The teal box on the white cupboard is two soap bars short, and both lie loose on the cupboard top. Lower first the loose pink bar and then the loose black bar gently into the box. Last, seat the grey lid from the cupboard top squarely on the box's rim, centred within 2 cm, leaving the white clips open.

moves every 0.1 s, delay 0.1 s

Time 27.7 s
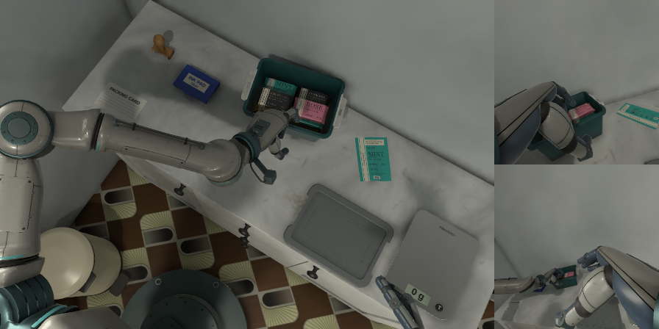C574 R545653239441555559564487576093t515490622i521603619m504605623r487605619l472601598e544689128 L532717327553585509463532413034t515490615i515417614m507464587r491469578l482468570e415658311

L518516443496505502500t501489493i501509497e528502496
L517517444495504503500t500497499i500502499
L517520445494504504500t500495499i501505499m500501497r500501497l501500498
L517522447493504504500t500499500i500501500m499500500r500500499l500500501
L517526449493504505500t500496498i500504499m500500499r500500498l500500499
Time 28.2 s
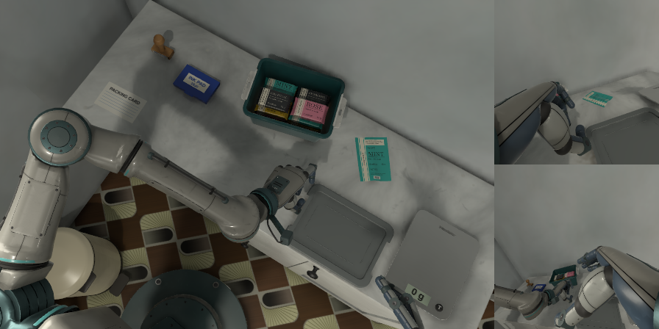C574 R545653239441555559564487576093t515490622i521603619m504605623r487605619l472601598e544689128 L541726296550587498455523414018t517478605i517427605m507464586r491469578l482468570e432658308

L516529451493503506500i500501500m500499502r500500501l500499502e535516487
L515530455493503506500t500499500i500502500m500500501r499500500l500500501
L513532459493503505500t500501500i500499501m500500501r500500501l500500501
L511529467495502504500t501500501i500499501
L508526475497501503500
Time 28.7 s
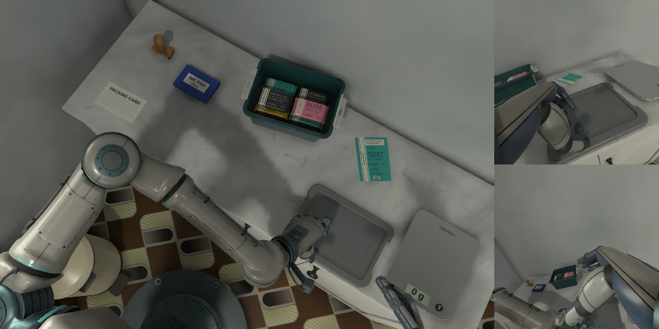C574 R545653239441555559564487576093t515490622i521603619m504605623r487605619l472601598e544689128 L550742269540590483448507415013t517475604i517430605m506464587r491469578l481468570e450667300

L505520483
L503514489
L502507494
hold
hold
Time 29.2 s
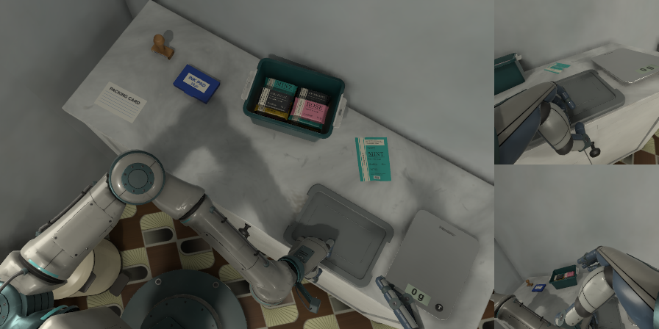C574 R545653239441555559564487576093t515490622i521603619m504605623r487605619l472601598e544689128 L552752260537591480447503415013t518475605i517429605m507464587r492469578l481468570e457673295

hold
L500500500
L500502500
L499504500
L499505500
L500505500
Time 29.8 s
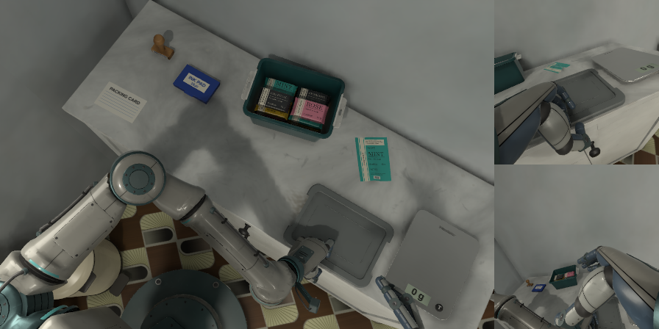C574 R545653239441555559564487576093t515490622i521603619m504605623r487605619l472601598e544689128 L552753260538591480447503415013t518475605i517429605m507464587r492469578l481468570e457673295

L500505500
L500505500
L500504500
L500503500
L500503500
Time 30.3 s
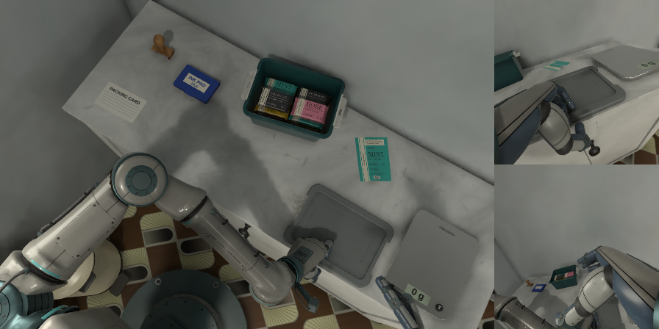C574 R545653239441555559564487576093t515490622i521603619m504605623r487605619l472601598e544689128 L552755260538591480447503415013t518475605i517429605m507464587r492469578l481468570e458675295

L500500500t500500499
hold
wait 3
Li499500500
hold
L498500496
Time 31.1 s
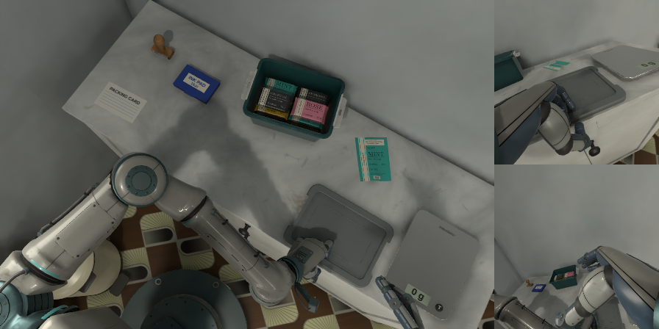C574 R545653239441555559564487576093t515490622i521603619m504605623r487605619l472601598e544689128 L552755260538591480447503415013t518475604i517430605m507464587r492469578l481468570e458675295

L494500491
L492500487
L491500485
L492501486
L494501490i500501500
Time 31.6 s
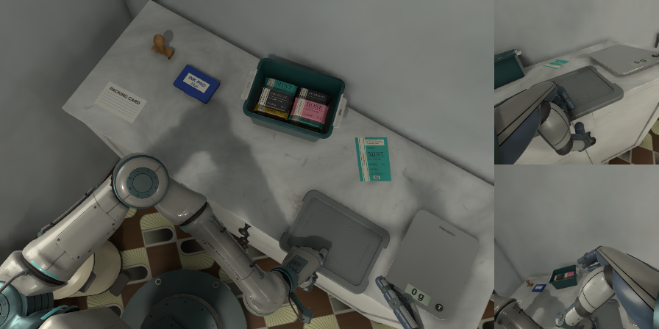C574 R545653239441555559564487576093t515490622i521603619m504605623r487605619l472601598e544689128 L548755254538590480447503415013t518475604i517429605m507464587r492469578l481468570e459673294

L496500494
hold
hold
hold
L500500499e496513505
Le491529508
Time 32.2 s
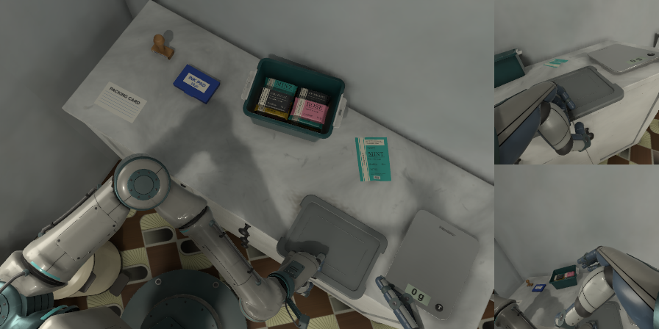C574 R545653239441555559564487576093t515490622i521603619m504605623r487605619l472601598e544689128 L547755252538591480447503415012t518475604i517430605m507464587r492469578l481468570e459673293

L500501500e487536509
Le486539506
Le485540503
Le485540500
L500501500i500499500e485539497
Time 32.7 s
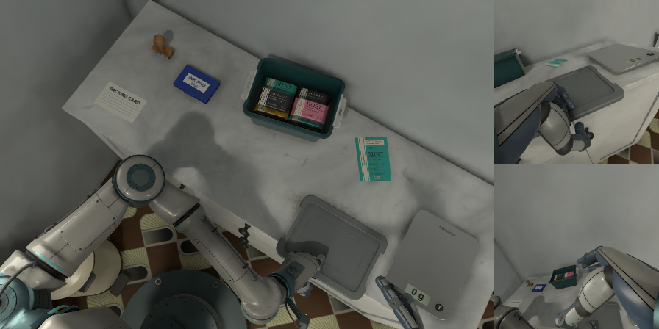C574 R545653239441555559564487576093t515490622i521603619m504605623r487605619l472601598e544689128 L547755252537591480447503415012t518475604i517430605m507464587r492469578l481468570e453691297

Le486538493
Le486538490
Le486538486
Le487537483
L500501499e487536479
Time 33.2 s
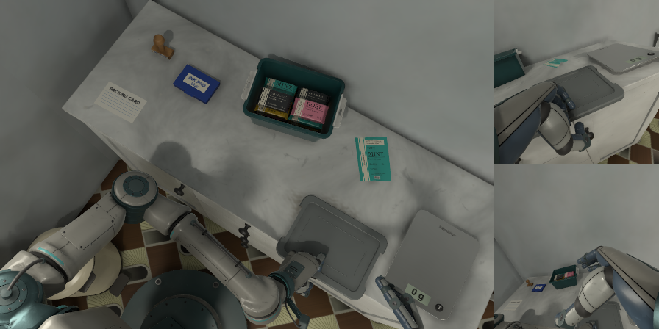C574 R545653239441555559564487576093t515490622i521603619m504605623r487605619l472601598e544689128 L547755252537591480447503415013t518475604i517430605m507464587r492469578l481468570e445712292

Le488534476
Le488533472
L500502499502500499500e491525476
L501502499506499498500e497512487
L501502499511498496500
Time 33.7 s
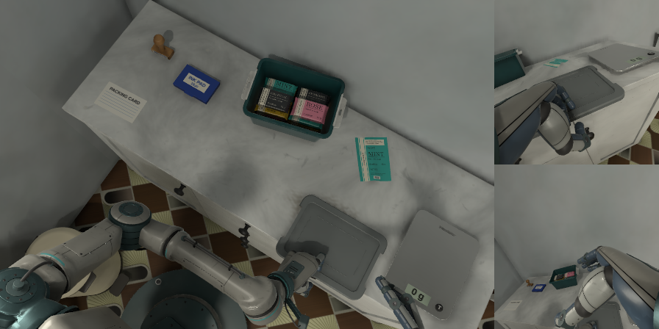C574 R545653239441555559564487576093t515490622i521603619m504605623r487605619l472601598e544689128 L547755252538591481447504415013t518475604i517430605m507464587r492469578l482468570e439729280

L501502499517497493500i499500501
L502502499522496492500e507499496
L502503500525496491500
L502503500526496491500
L502503501526496490500e511500489
